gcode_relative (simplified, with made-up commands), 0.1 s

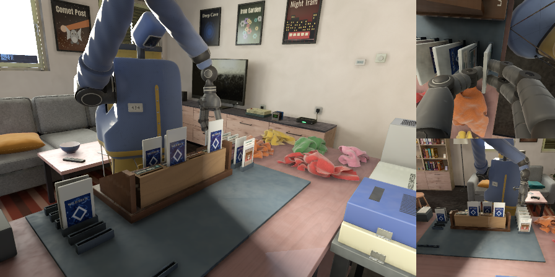R 303 277 140, 10 4 -99, -90 -41 -11, 2, tips 0 -13 176, 15 11 178, -15 11 178. Base. Camera 1341 -219 436, -87 40 -28, 41 91 4

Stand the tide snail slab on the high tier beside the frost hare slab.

G91 G1 X0.8 Y0.2 Z12.0 A0.0 B0.0 C0.0 S0.0
